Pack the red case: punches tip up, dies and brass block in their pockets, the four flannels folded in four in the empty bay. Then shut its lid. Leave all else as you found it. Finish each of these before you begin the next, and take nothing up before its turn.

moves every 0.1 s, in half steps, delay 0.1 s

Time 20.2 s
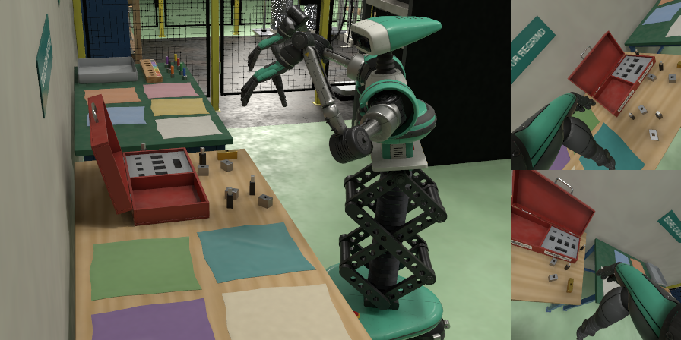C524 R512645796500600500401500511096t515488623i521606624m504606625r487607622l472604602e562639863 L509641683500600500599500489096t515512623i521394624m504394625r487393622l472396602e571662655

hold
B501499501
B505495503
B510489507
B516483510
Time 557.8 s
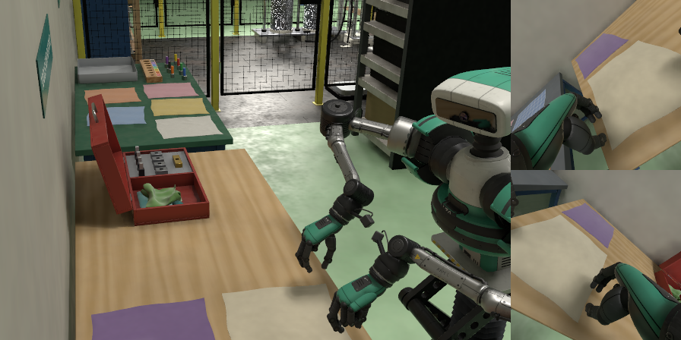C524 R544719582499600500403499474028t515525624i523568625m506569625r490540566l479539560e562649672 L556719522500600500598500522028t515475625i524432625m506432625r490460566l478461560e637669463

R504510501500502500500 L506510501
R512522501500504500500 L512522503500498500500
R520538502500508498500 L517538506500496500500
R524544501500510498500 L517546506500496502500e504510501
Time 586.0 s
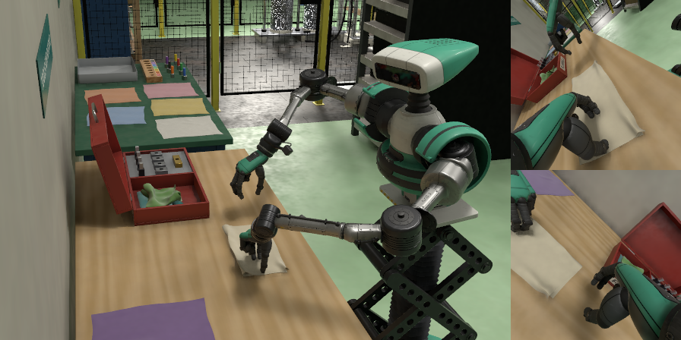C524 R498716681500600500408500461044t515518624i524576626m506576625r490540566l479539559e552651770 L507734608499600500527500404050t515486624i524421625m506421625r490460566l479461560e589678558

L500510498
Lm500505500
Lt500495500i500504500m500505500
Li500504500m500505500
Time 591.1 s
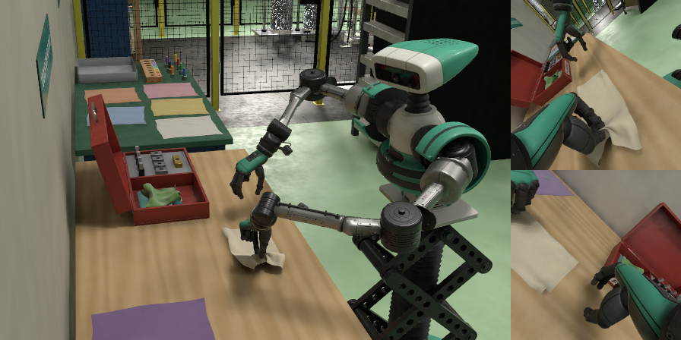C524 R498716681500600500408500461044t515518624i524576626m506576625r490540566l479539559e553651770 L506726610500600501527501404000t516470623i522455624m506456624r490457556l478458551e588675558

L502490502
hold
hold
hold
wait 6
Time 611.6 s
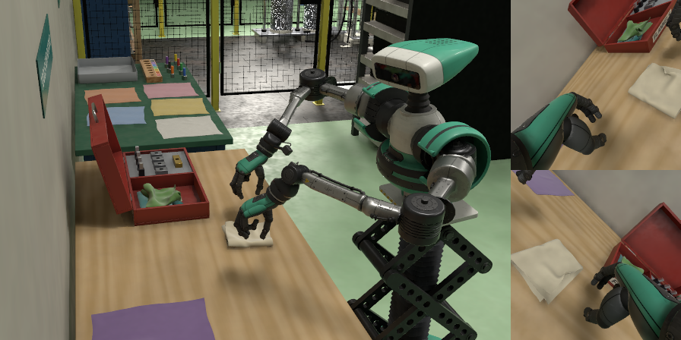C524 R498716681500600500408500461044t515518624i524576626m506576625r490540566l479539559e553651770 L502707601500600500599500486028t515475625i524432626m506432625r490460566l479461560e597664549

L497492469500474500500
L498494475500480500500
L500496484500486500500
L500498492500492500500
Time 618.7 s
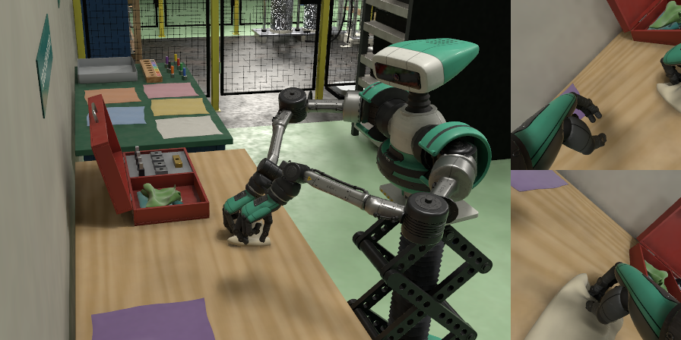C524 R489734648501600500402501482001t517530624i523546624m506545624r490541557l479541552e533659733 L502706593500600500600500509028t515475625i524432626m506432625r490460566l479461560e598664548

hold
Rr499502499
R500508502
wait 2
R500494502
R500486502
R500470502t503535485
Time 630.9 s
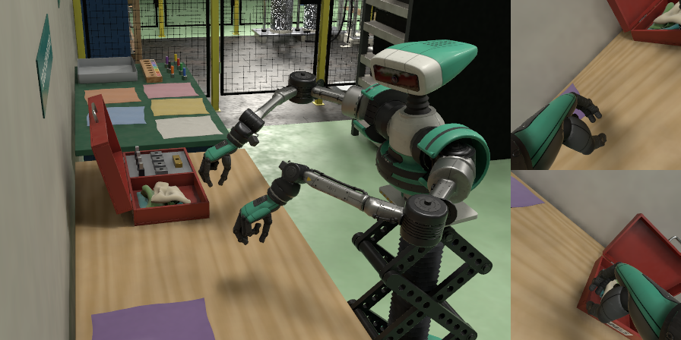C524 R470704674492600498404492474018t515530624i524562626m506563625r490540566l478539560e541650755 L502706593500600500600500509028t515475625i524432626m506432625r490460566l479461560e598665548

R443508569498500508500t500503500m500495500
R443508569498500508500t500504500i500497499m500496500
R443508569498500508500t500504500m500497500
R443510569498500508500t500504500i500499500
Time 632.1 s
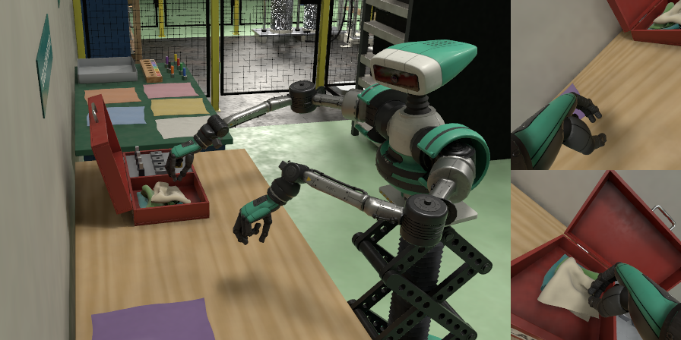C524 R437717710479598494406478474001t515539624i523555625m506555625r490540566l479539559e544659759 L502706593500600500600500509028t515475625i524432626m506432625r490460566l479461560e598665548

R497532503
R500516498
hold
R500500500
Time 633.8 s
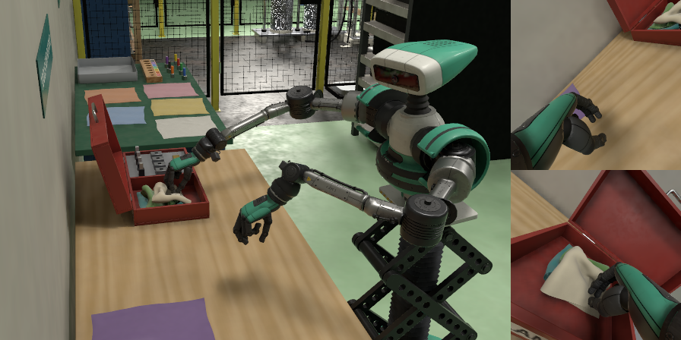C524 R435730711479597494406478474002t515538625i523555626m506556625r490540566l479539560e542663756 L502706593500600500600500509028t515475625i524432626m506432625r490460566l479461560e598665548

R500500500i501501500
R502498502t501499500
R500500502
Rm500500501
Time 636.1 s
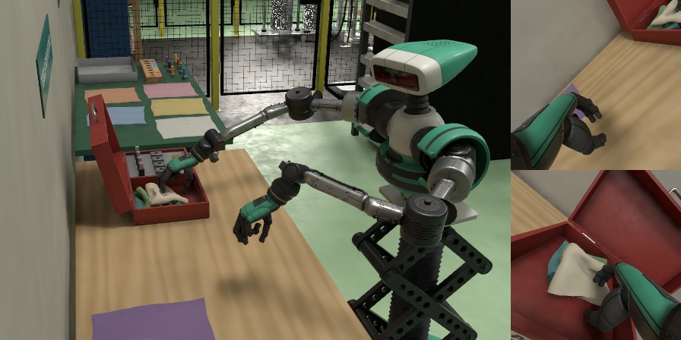C524 R434730711479598494406478474054t515515623i523584624m506583624r490540566l479539560e541664754 L502706593500600500600500509028t515475625i524432626m506432625r490460566l479461560e598665548

R492502498t500484500i501508502m501510502
R494504499t500480498i501503503m501506503
R494506499t501479496i501503502m501505503
R496508501t501481495i500503501
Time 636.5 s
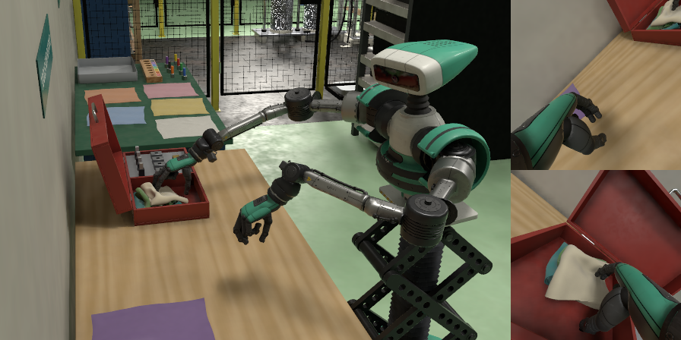C524 R432730710479598494406478474093t515495624i523602625m506604624r490540566l479539560e540664753 L502706593500600500600500509028t515475625i524432626m506432625r490460566l479461560e598665548

R496506499t501488495i500503499
R494504501t501495497
R492502500t503500500m500499500
R494500499t500504502
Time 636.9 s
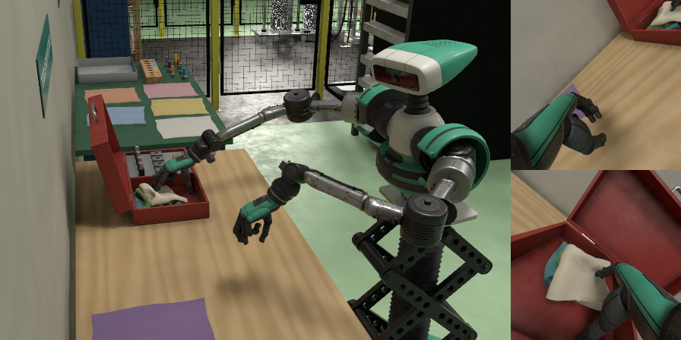C524 R431731710479598494406478474096t516480619i523602626m507607626r490540566l479539560e539665751 L502706593500600500600500509028t515475625i524432626m506432625r490460566l479461560e598665548

R494500499t501506503
R492502498t500508503
R492504498t501507503
R492504498t501507503
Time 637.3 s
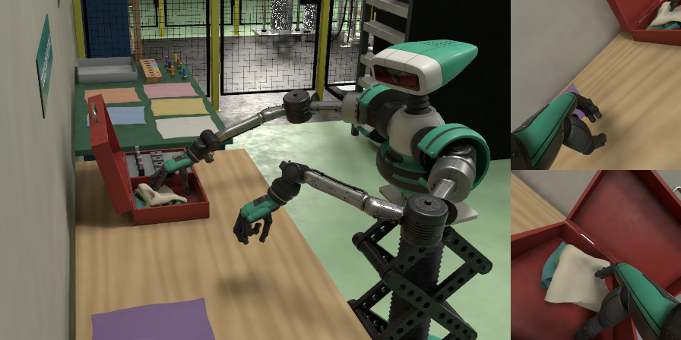C524 R430730709479598494406478474096t516484621i523601626m506606626r490540566l479539560e539665750 L502706593500600500600500509028t515475625i524432626m506432625r490460566l479461560e598665548

R492502500t501507502
R492504498t503507502
R492504498t504506502
R492504498t502506502
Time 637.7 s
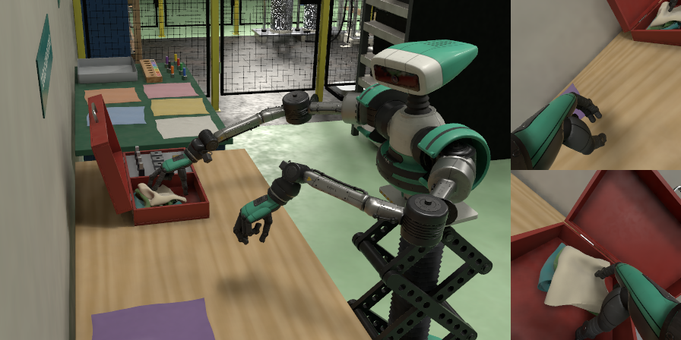C524 R429730709479598494406479474096t517486622i523601626m506606626r490540566l479539560e538666748 L502706593500600500600500509028t515475625i524432626m506432625r490460566l479461560e598665548

R492504498
R492506498t502505501
R492506498
R492504498
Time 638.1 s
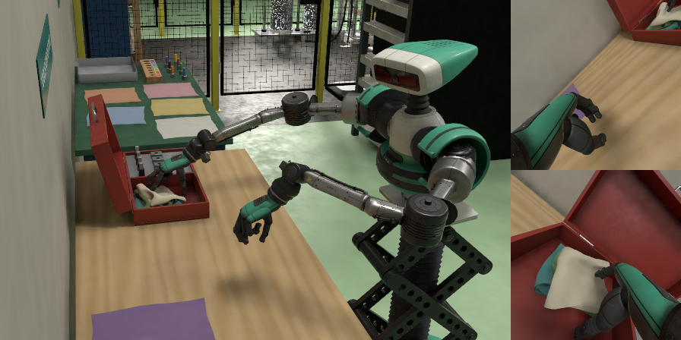C524 R428730709479598494406479474096t519488623i523601626m506606626r490540566l479539560e537666746 L502706593500600500600500509028t515475625i524432626m506432625r490460566l479461560e598665548

R490504498
R490504498t500502500
R492506498
R492504498i501506498
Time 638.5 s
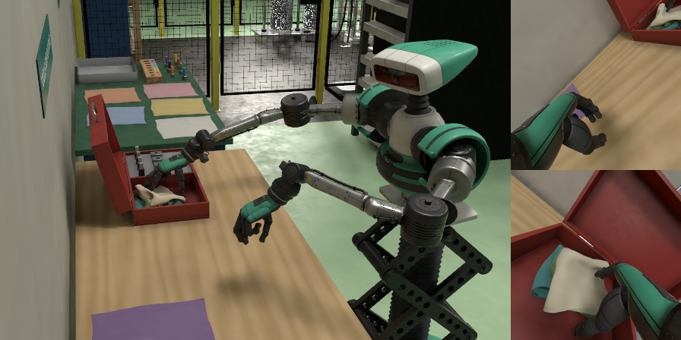C524 R426730708480598494406479474096t520490623i523601626m506606626r490540566l479539560e536667744 L502706593500600500600500509028t515475625i524432626m506432625r490460566l479461560e598665548

R492504498t501502500i501507498
R490504498i501507498
R492504500i501505498
R492504498
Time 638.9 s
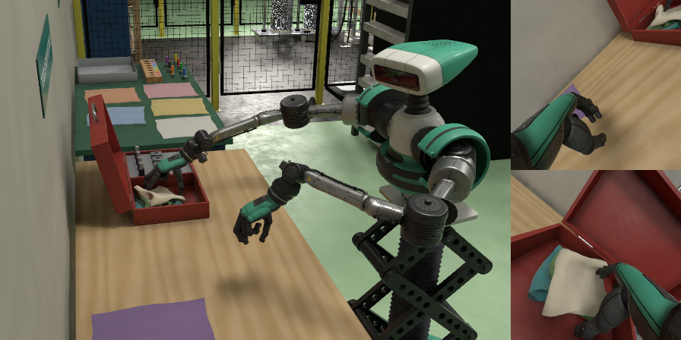C524 R425730708479598494406479474096t520490623i524608624m506606626r490540566l479539560e536667742 L502706593500600500600500509028t515475625i524432626m506432625r490460566l479461560e598665548

R492504498t499503501i500501500
R492504498t498503501
Rt498503501
hold
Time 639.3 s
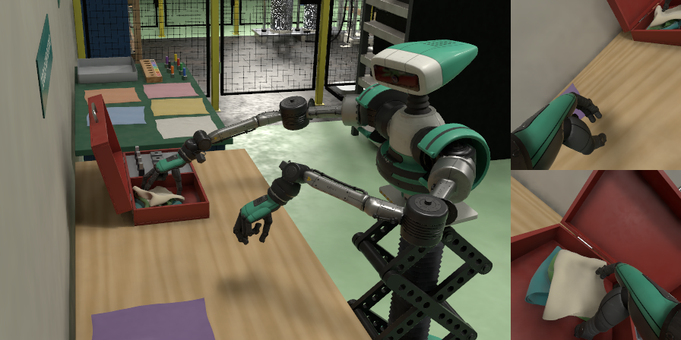C524 R424730708479598494406478474096t520490623i524608624m506606626r490540566l479539560e535668740 L502706593500600500600500509028t515475625i524432626m506432625r490460566l479461560e598665548

R498504500t497503500
Ri500499500
Rt497502500
hold
Ri500500501
Rt498502500i500499501
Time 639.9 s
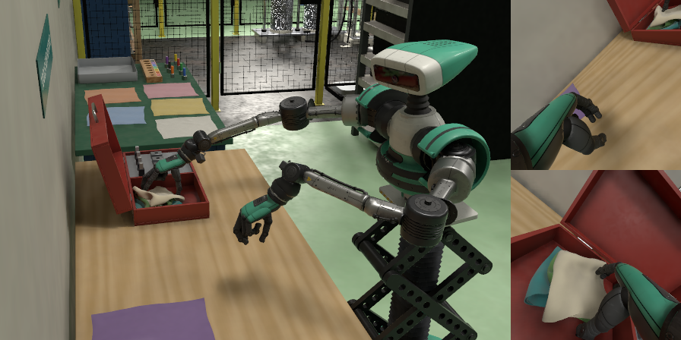C524 R423730707479598494406478474096t518490622i524607624m506606626r490540566l479539560e535668740 L502706593500600500600500509028t515475625i524432626m506432625r490460566l479461560e598665548

hold
Rt497502500
hold
hold
hold
hold
hold
hold
Rt497501500
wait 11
Ri499500500
hold
hold
hold
hold
Ri501500500
hold
hold
R502504502502502498500
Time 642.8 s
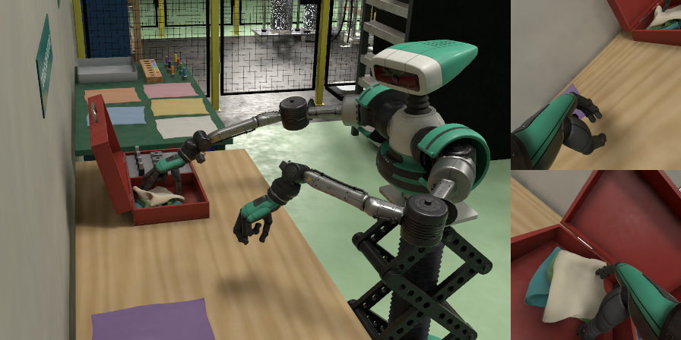C524 R423730707479598494406478474096t516492622i524606624m506606626r490540566l479539560e535668740 L502706593500600500600500509028t515475625i524432626m506432625r490460566l479461560e598665548

R505504503503502495500
R511502505503500495500
R515502507501500496500
R517500508500500498500
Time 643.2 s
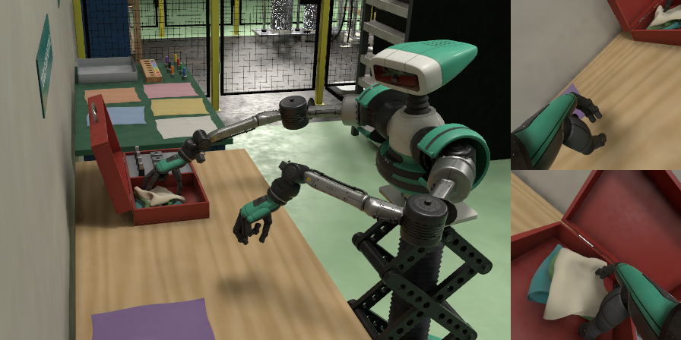C524 R425730708482598496405482474096t514493622i524606624m506606626r490540566l479539560e535668740 L502706593500600500600500509028t515475625i524432626m506432625r490460566l479461560e598665548

R517500508t500499500
R515500507t501499500
R513498505t501497501
R509498504t501497500
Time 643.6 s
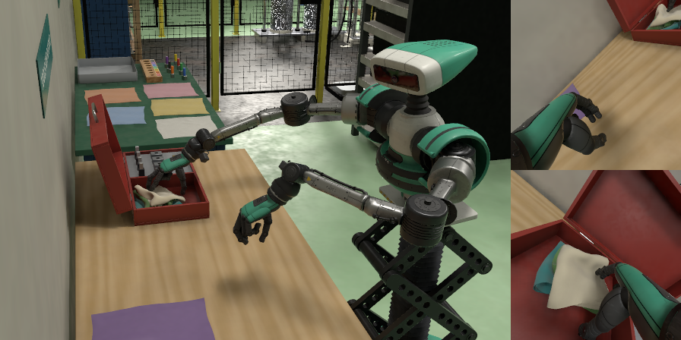C524 R428730710483598496405482474096t514492622i524606624m506606626r490540566l479539560e537666745 L502706593500600500600500509028t515475625i524432626m506432625r490460566l479461560e598665548

R508500502t501498500
R504500501t501498500
hold
hold
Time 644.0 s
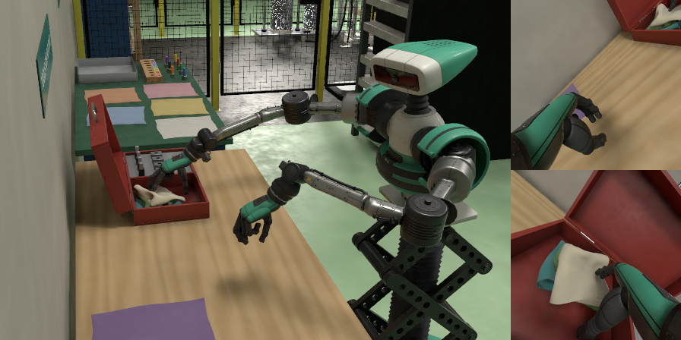C524 R429730710483598496405482474096t515489623i524606624m506606626r490540566l479539560e537665747 L502706593500600500600500509028t515475625i524432626m506432625r490460566l479461560e598665548

hold
hold
R500500500501500496500
R498500500502500492500
R496498501503500488500
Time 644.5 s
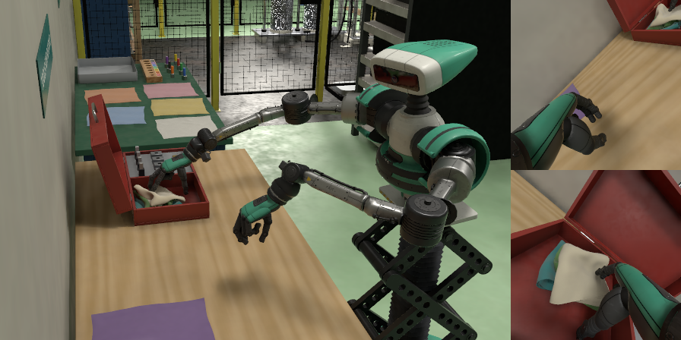C524 R429730710483598496405482474096t515488623i524606624m506606626r490540566l479539560e537665747 L502706593500600500600500509028t515475625i524432626m506432625r490460566l479461560e598665548

R496498501503500488500e492512473
R498500502502500492500
R502502500501500496500
hold
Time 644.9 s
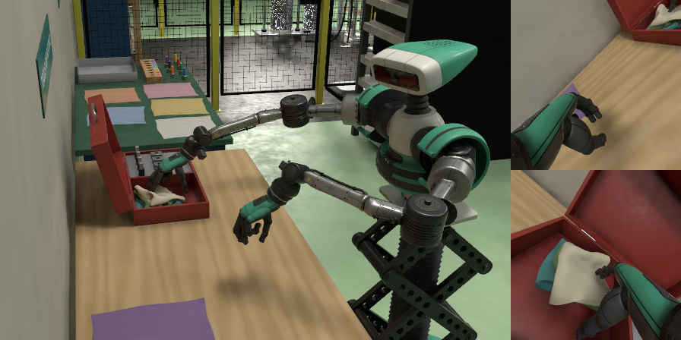C524 R429731710491600498404490474096t516488623i524606624m506606626r490540566l479539560e536667742 L502706593500600500600500509028t515475625i524432626m506432625r490460566l479461560e598665548

hold
hold
Rt499507501i500497501m500497500
R502500500t499513501i500492501m500492500
R506500501t500514501i500488501m500489500
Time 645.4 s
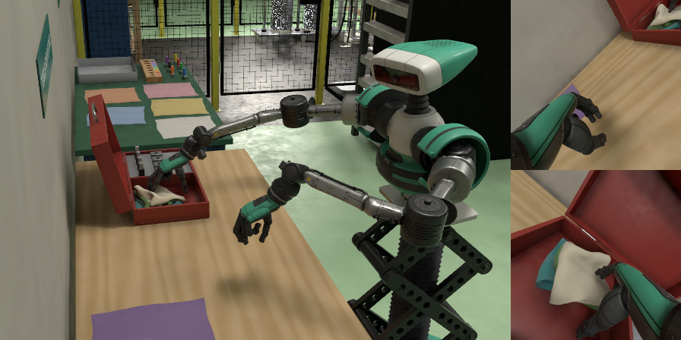C524 R429730710491600498404491474096t515489623i524606624m507606625r490540566l479539560e536667742 L502706593500600500600500509028t515475625i524432626m506432625r490460566l479461560e598665548

R507500504t500506500i500488500m500488500
R507500504t500502500i500499500m500499500
R506500501t500512500i500495501m500495500r500500499l500500499
R506500501t500502500i500497500m500498500r500500501l501500500
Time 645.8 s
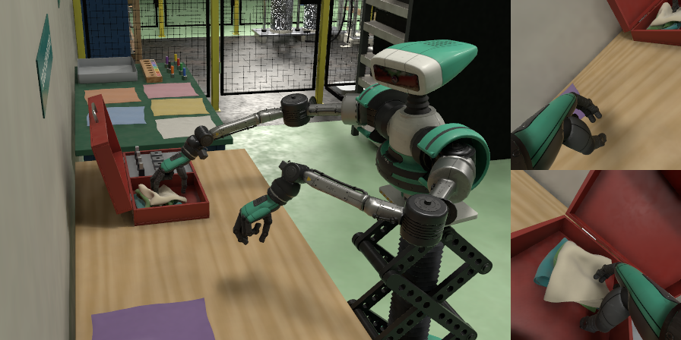C524 R430730711491600498404491474079t515502624i524595625m506596625r490540566l479539560e536667744 L502706593500600500600500509028t515475625i524432626m506432625r490460566l479461560e598665548

R506500501i500496500m500495500
R508502502t500502500i500501500m500499500r500500501
R508502502t500498500i500499500m500497500
R506500501t500498500m500497500
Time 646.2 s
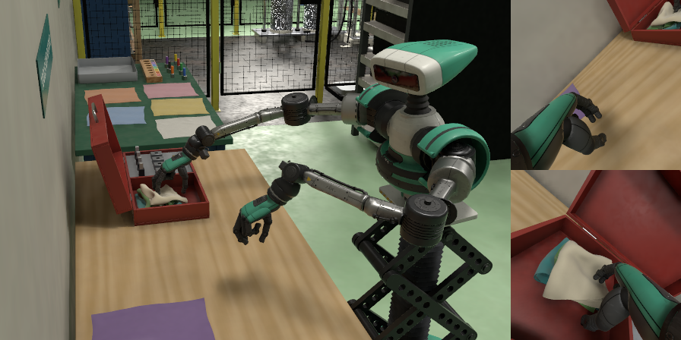C524 R431731711491600498404491474071t515507624i524593626m506593625r490540566l479539560e537666746 L502706593500600500600500509028t515475625i524432626m506432625r490460566l479461560e598665548

R504500501i500497500m500496500
Rm500497500
Ri500498500m500497500
Ri500498499
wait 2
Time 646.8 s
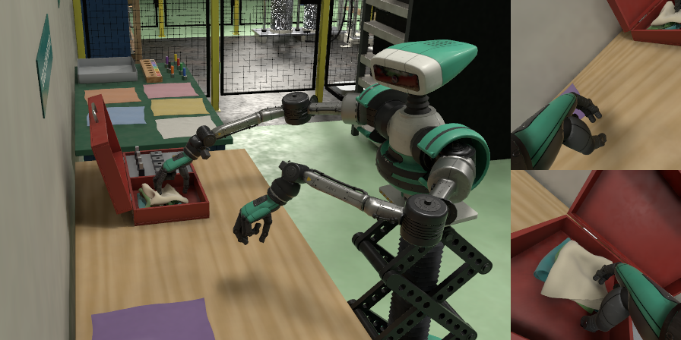C524 R432731711491600498404491474071t515504624i524589625m506589625r490540566l479539560e538666747 L502706593500600500600500509028t515475625i524432626m506432625r490460566l479461560e598665548

Rm500499500
R500494500
R500486500500500500500i499500501m499500500
R502476500500500502500
R502464500i500501501m500501500
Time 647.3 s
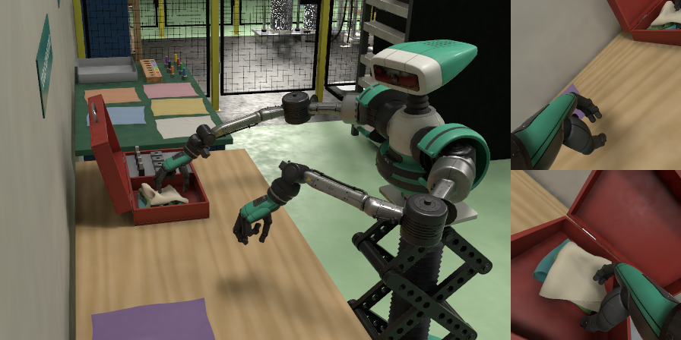C524 R432729711491600498404491474071t515503624i524589625m506589625r490540566l479539560e538666747 L502706593500600500600500509028t515475625i524432626m506432625r490460566l479461560e598665548

R502458500500500502500
R500460500m501501500
R500470500500500502500
R500478498
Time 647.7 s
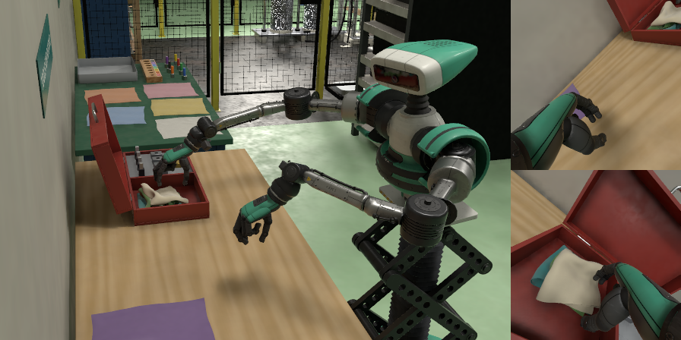C524 R432722711490599498404489474072t515503624i524590626m506590625r490540566l479539560e538663750 L502706593500600500600500509028t515475625i524432626m506432625r490460566l479461560e598665548

R500486498
hold
hold
hold
